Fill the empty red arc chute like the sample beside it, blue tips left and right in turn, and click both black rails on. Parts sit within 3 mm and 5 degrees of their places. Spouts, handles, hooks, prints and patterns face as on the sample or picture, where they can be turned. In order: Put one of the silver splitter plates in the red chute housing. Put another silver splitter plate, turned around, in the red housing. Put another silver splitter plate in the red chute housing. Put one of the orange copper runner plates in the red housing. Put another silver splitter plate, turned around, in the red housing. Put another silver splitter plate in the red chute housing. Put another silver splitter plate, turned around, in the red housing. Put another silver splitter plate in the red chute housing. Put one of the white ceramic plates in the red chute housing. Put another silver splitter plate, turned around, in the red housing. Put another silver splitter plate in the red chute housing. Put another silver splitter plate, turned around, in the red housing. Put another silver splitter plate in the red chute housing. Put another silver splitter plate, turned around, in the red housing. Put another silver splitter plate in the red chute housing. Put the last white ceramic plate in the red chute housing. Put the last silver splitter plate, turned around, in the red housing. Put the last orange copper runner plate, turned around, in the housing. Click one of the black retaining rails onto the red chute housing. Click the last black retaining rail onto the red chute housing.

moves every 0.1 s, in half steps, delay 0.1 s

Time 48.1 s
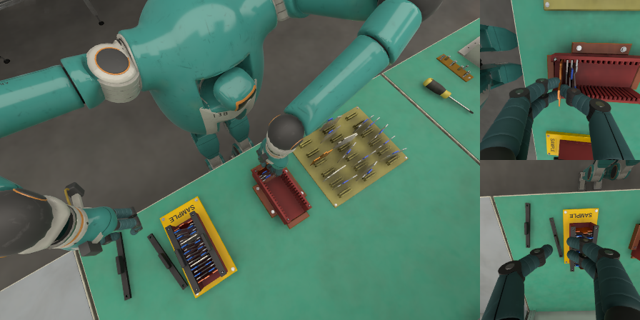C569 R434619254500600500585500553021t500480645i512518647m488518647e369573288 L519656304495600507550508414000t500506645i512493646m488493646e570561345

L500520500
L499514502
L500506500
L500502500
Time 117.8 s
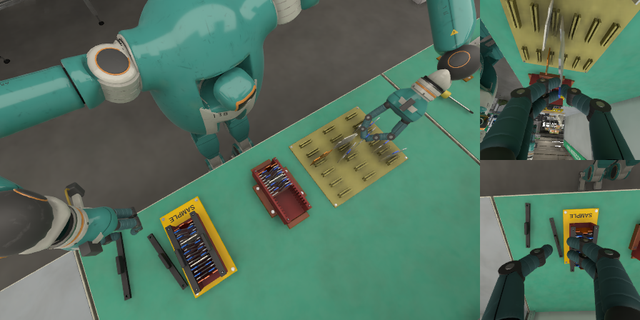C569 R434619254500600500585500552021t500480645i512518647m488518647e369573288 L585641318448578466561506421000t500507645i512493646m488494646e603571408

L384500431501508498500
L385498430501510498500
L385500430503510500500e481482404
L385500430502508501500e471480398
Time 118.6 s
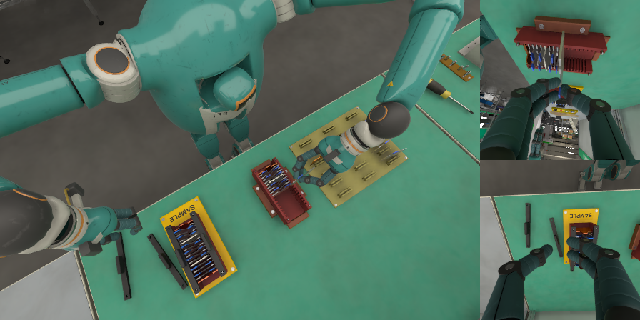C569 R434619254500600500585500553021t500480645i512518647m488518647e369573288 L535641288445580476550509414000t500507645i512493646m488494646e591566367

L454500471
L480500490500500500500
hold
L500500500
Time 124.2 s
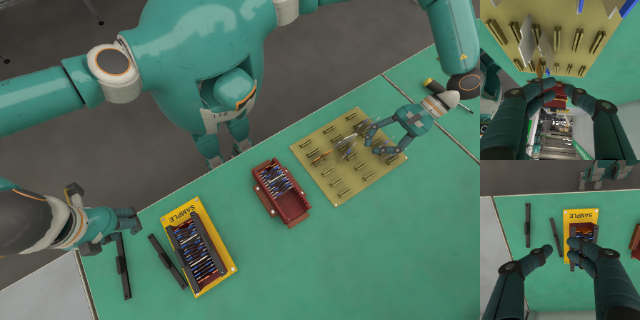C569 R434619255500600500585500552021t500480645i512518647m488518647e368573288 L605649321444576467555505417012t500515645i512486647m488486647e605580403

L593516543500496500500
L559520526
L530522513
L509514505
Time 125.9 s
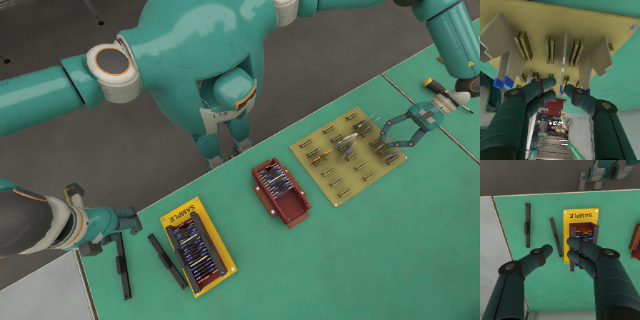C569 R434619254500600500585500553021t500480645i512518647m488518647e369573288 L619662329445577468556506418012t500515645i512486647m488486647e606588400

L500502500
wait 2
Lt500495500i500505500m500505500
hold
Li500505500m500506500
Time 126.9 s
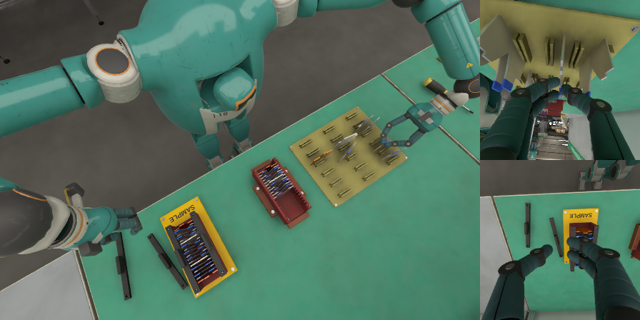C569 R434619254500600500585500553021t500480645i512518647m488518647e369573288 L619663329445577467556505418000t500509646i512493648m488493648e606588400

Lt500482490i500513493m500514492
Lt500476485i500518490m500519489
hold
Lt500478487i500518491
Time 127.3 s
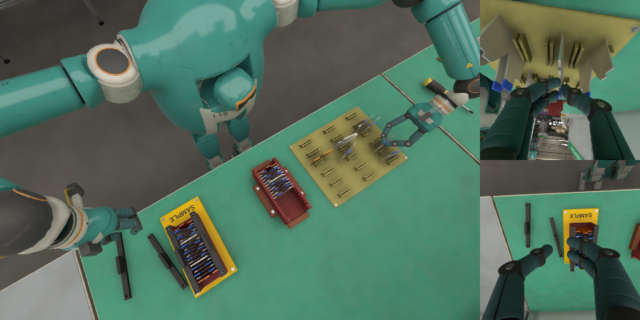C569 R434619254500600500585500553021t500480645i512518647m488518647e369573288 L619663329445577468556506418000t500507644i512493646m488494646e606588400

Lm500518491
L500494500
L500484500
L498456499498500499500
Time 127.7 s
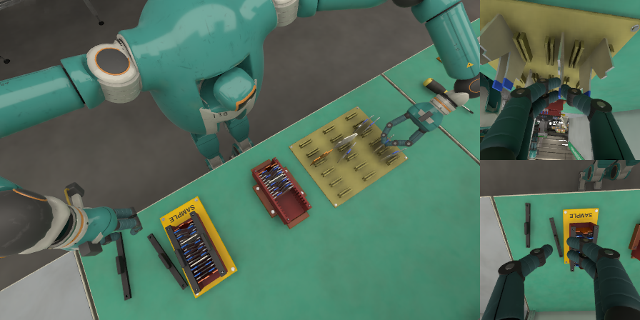C569 R434619254500600500585500553021t500480645i512518647m488518647e369573288 L619661328445577467556505418000t500507644i512494646m488494646e606588400

L494424498498504496500
L477410490492518484500
L453416479483540466500
L430440466479562453500
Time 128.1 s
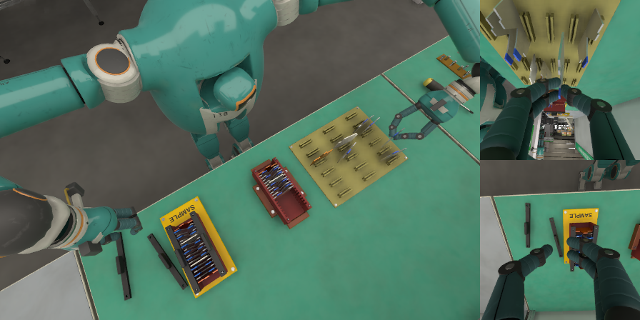C569 R434619255500600500585500553021t500480645i512518647m488518647e369573288 L614644326451582470543493410000t500507644i512494646m488494646e605578405

L414470458479580443500e489458489
L405490453481590440500e489462466
L401496451486598440500
L403500452493600444500
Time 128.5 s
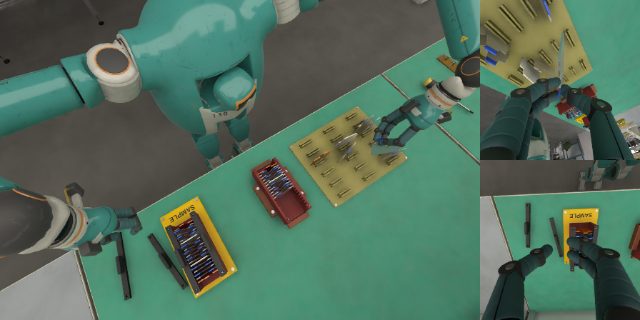C569 R434619254500600500585500553021t500480645i512518647m488518647e369573288 L594640316475595484471477407000t500507644i512494646m488494646e602570398

L405500453500600449500
L403498452509602453500e464470390
L405500453516602457500e448470375
L405500453524602460500e433476371
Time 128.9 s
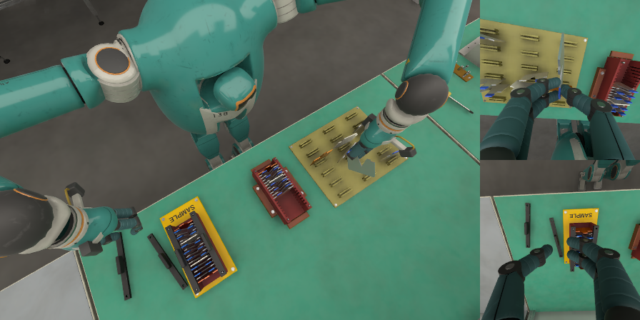C569 R434619254500600500585500552021t500480645i512518647m488518647e369573288 L574640305504600498410503457000t500507644i512494646m488494646e595564375

L405500453531602463500
L403502452540602468500
L401504451548600471500
L403504452553596475500
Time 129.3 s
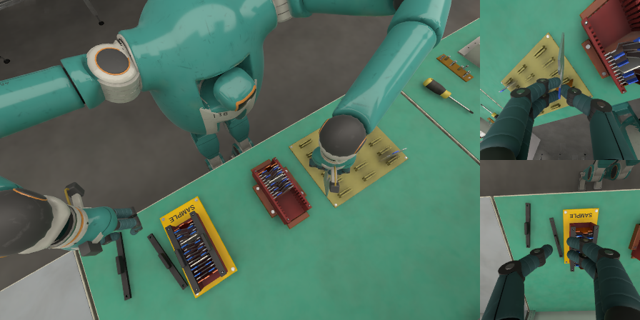C569 R434619254500600500585500552021t500480645i512518647m488518647e369573288 L553641295533593513410526536000t500507644i512494646m488494646e574564346

L407502453557590479500
L421502461554574484500
L446504475539550490500e407520457
L470502487524528496500e438502479
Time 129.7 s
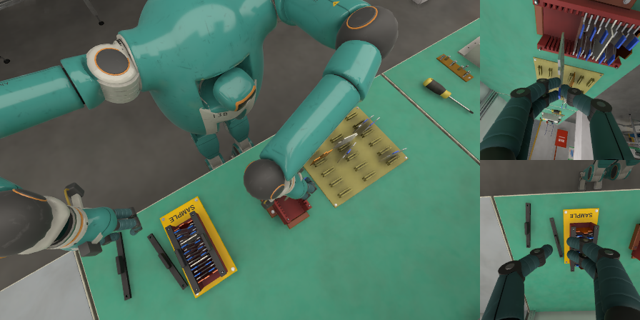C569 R434619254500600500585500553021t500480645i512518647m488518647e369573288 L537641287554581523446511584000t500507644i512494646m488494646e548570330

L489500494508512499500e468490492
Le490492500
L500500500500500500500
hold
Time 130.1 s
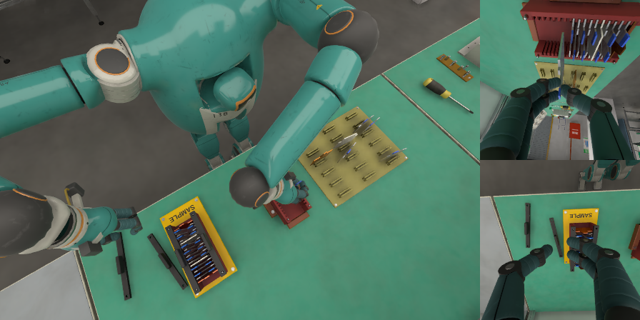C569 R434619254500600499585500552021t500480645i512518647m488518647e368573289 L536640286555580524451508587000t500507644i512494646m488494646e544569329

hold
hold
hold
hold
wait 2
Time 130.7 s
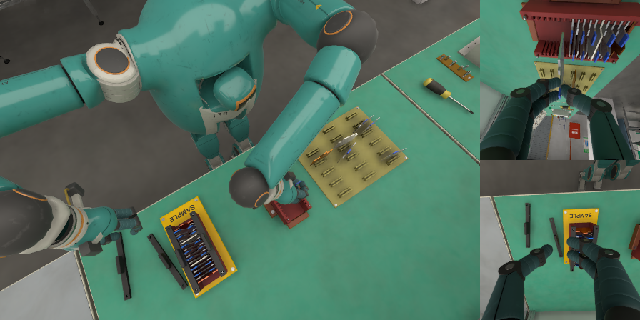C569 R434619254500600500585500553021t500480645i512518647m488518647e369573288 L536641286555580524451508587000t500507644i512494646m488494646e544569329

hold
L502506501500504500500
L502516501500508500500
L500524500
L499528502
L500528500
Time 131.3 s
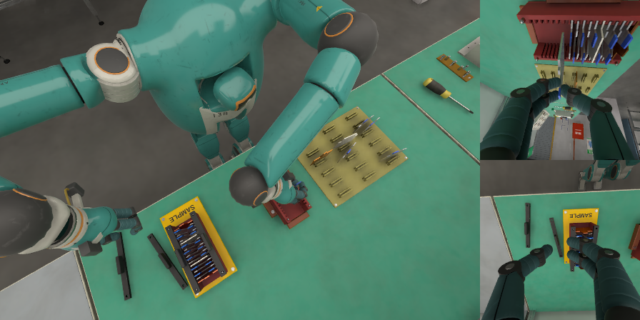C569 R434619254500600500585500552021t500480645i512518647m488518647e369573288 L536645286556580522454508588000t500507644i512494646m488494646e544571329

L500524500
L500518500
L502514501
L500510500501502498500
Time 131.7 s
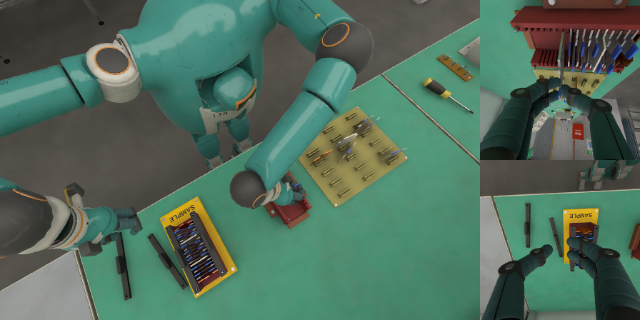C569 R434619254500600500585500553021t500480645i512518647m488518647e368573288 L536649286556580522454508588000t500507644i512494646m488494646e544574328

L498510499
L497512498502500497500
L497514498502500497500
L497520498502500497500
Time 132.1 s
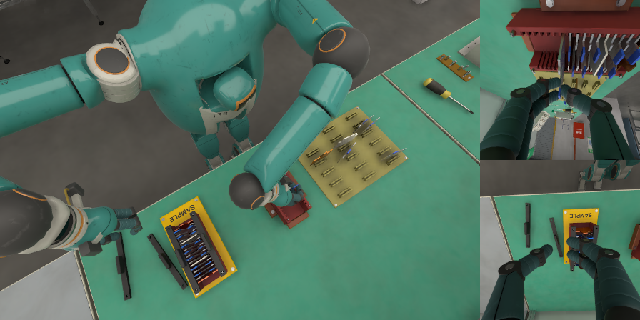C569 R434619254500600500585500552021t500480645i512518647m488518647e369573288 L536652286558578523455507589000t500507644i512494646m488494646e542576327

L497522500
L500522500
L500518500
L500512500
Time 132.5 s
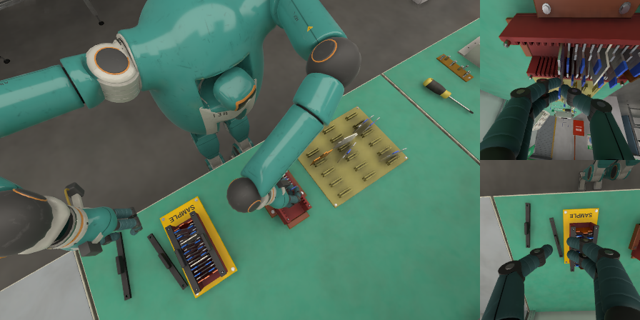C569 R434619254500600500585500553021t500480645i512518647m488518647e369573288 L535657286559577524455507589000t500507644i512494646m488494646e541579326

L500506500
hold
hold
hold
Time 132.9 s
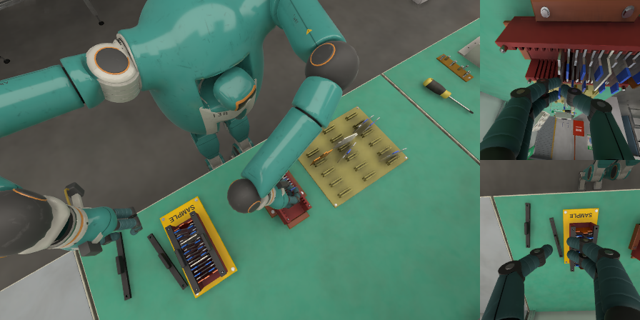C569 R434619254500600500585500553021t500480645i512518647m488518647e368573288 L535658286559577524455507589000t500507644i512494646m488494646e541580326

Lt500489495i500510496m500510496
L500498500t500501500i500501500m500501500
L500496500t500502500i500499500m500499500
Lt500502500i500497500m500497500
L500496500t500502499i500496499m500496499
L500492500t500503500i500496500m500496500
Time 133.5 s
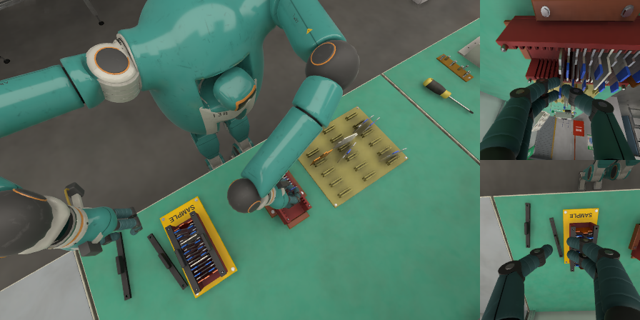C569 R434619254500600500585500553021t500480645i512518647m488518647e369573288 L535657286559577524455507589002t500510645i512491647m488492647e541580326

L500482500i500496500m500495500
L500470500
L503460502497496500500t500502500i500498500
L509458507492490501500i500498500
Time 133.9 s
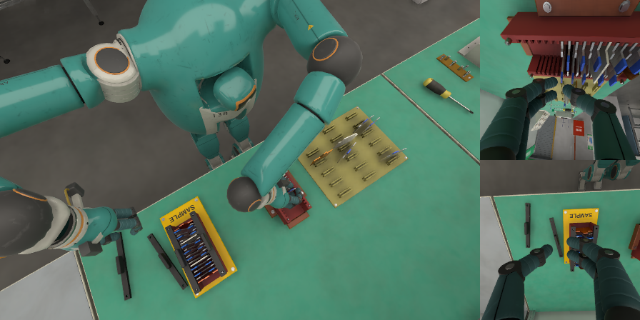C569 R434619254500600500585500553021t500480645i512518647m488518647e369573288 L535652286559578523455507589008t500513645i512488646m488487646e542576327

L528470522475470506500t500502500m500499500
L550488537459448511500t500501501e589450545
L569498552446428516500e616448569
L580498560443414521500e634454592
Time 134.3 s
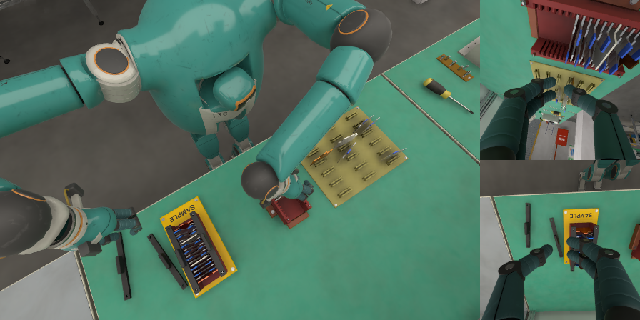C569 R434619254500600500585500552021t500480645i512518647m488518647e369573288 L543648292548586520431523568012t500515645i512486646m488486646e560565337

L583494563447404525500e632466611
L583498565454398530500e623482625
L585496564461396530500e609494636
L585498564471396533500e591506640
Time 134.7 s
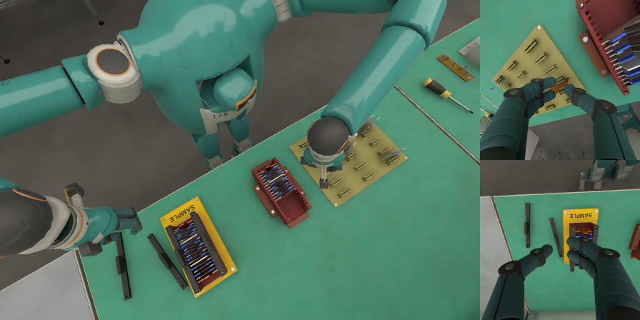C569 R434619254500600500585500552021t500480645i512518647m488518647e368573289 L561647305519598508402520494012t500515646i512486646m488486646e587561364

L583498563479394537500e576516643
L585500564485394542500e558524640
L586500562494396543500
L587500561500396546500
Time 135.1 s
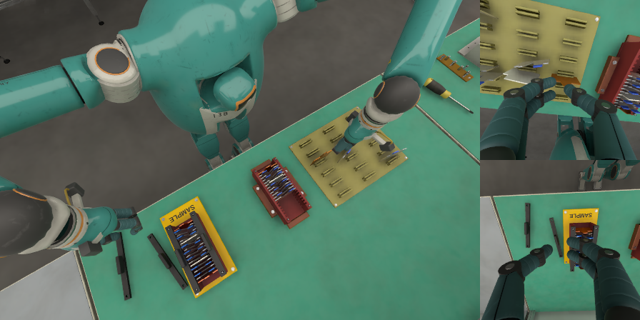C569 R434619254500600500585500553021t500480645i512518647m488518647e368573289 L578647319489599496436489424012t500515646i512486646m488486646e600565394

L586502562510398549500
L584502561518404552500
L584502561525406555500
L584504561531410558500e502518532
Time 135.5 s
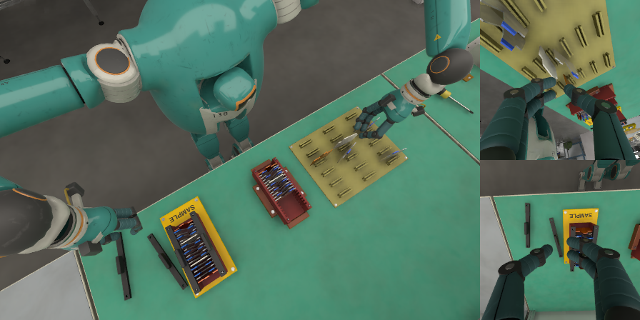C569 R434619255500600500585500553021t500480645i512518647m488518647e368573289 L596647333460590484512488402012t500515646i512486646m488486646e602572413

L572518554532424553500e505520507
L559530541530440546500
L537530527521464529500
L516528512510484513500
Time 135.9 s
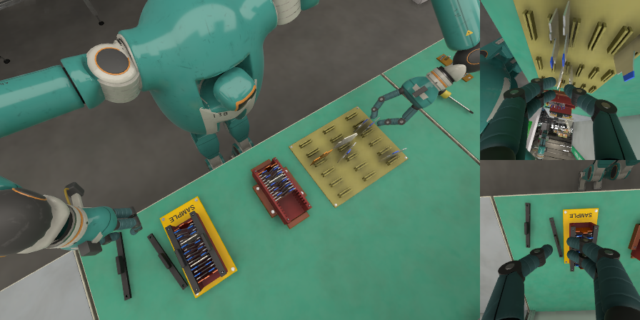C569 R434619255500600499585500552021t500480645i512518647m488518647e369573288 L610651344440575474560522423012t500515646i512486646m488486646e604577412

L503514502
hold
L500500500
L500500500500500500500
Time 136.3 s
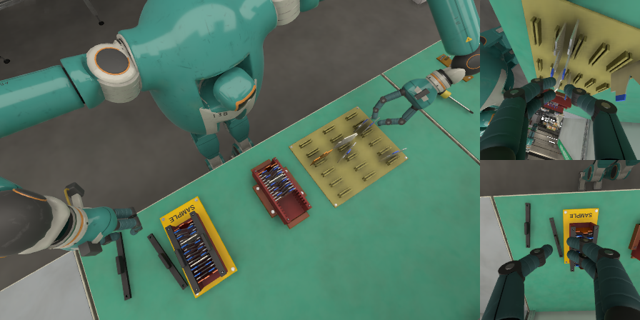C569 R434619254500600500585500553021t500480645i512518647m488518647e369573288 L611654345438574474562526426012t500515646i512486646m488486646e604578412

hold
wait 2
L498510499
L500522497
L501530498
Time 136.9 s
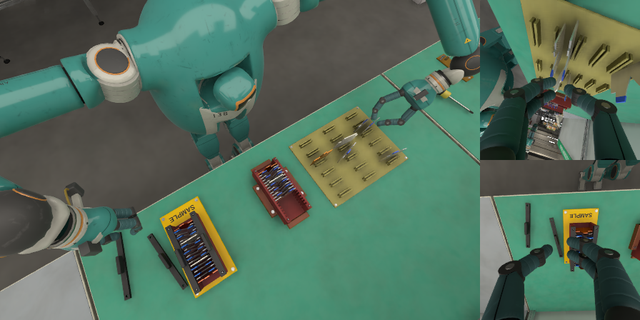C569 R434619254500600500585500552021t500480645i512518647m488518647e369573288 L611656345438574474562526426012t500515646i512486646m488486646e605579411

L500534500
L500528500
L500518500
hold
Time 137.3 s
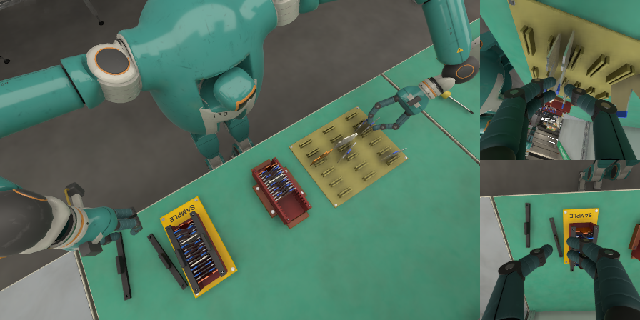C569 R434619254500600500585500553021t500480645i512518647m488518647e369573288 L611662345438574474562526426012t500515646i512486646m488486646e605582409

L500502500
hold
hold
Lt500495500i500504500m500505500
hold
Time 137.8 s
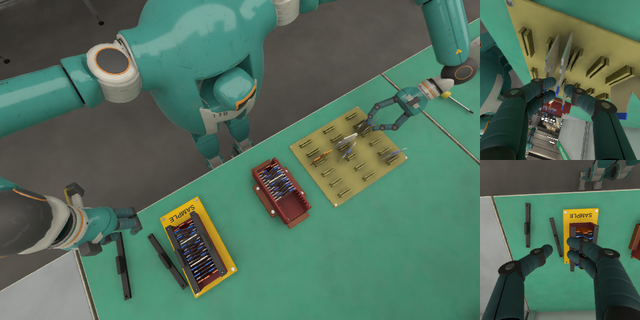C569 R434619254500600500585500552021t500480645i512518647m488518647e369573288 L611662345438574474562526426011t500514646i512486646m488486646e605582409

Lt500495500i500505500
Lt500495500i500505500m500505500
Lt500495500i500505500m500505500
Lt500499500i500505500m500501500
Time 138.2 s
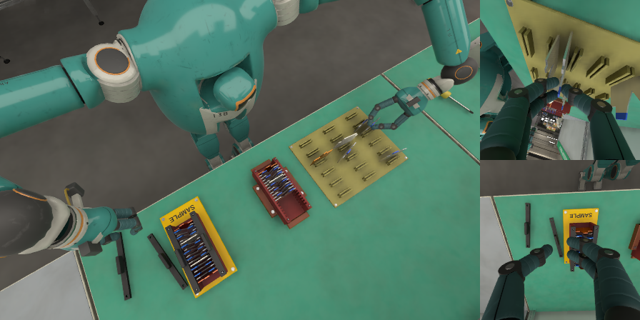C569 R434619254500600500585500552021t500480645i512518647m488518647e369573288 L611662345438574474562526426000t500509646i512492647m488491647e605582409

Lt500495497i500503498m500504498
Lt500486492i500509495m500511494
Lt500477486i500515491m500517491
Lt500475485i500517491m500519490
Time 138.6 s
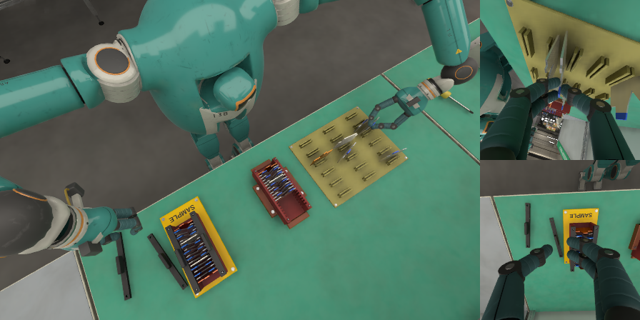C569 R434619254500600500585500553021t500480645i512518647m488518647e369573288 L611662345438574474562526426000t500507645i512493646m488493646e605582409

Lt500477486m500518491
Lt500477487
L500494500
L500484500
L500458500
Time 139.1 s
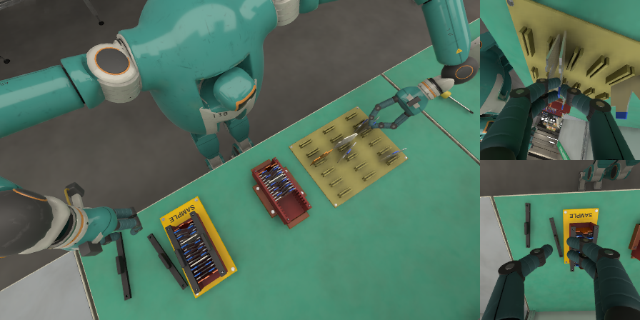C569 R434619254500600500585500553021t500480645i512518647m488518647e369573288 L611661345438574474562526426000t500507645i512493646m488493646e605581410

L500424500
L497410498
L489422491
L470446474500502497500
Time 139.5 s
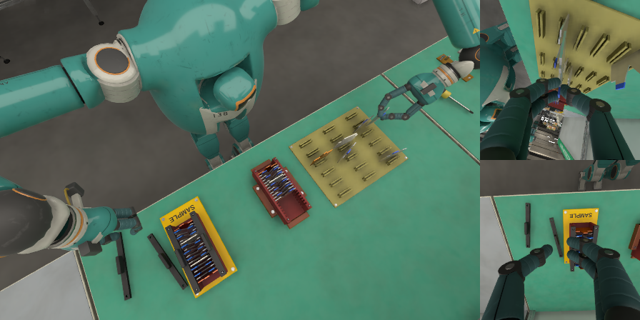C569 R434619255500600500585500553021t500480645i512518647m488518647e368573288 L610644344438574474562525426000t500507645i512493646m488493646e603576415

L441476451498506496500e496480489
L416492432498508496500e498480470
L402498421498508496500
L394500414495508496500
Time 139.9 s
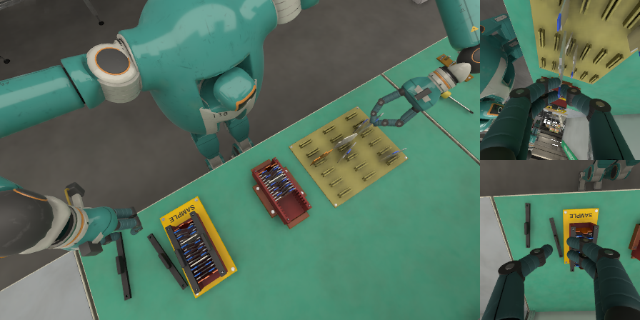C569 R434619254500600500585500552021t500480645i512518647m488518647e369574288 L594641330439576476559523423000t500507645i512493646m488493646e603572409

L394498414495508496500
L394500414497506495500e492484425
L397500414497506495500e487482419
L397498414497508495500e482486412
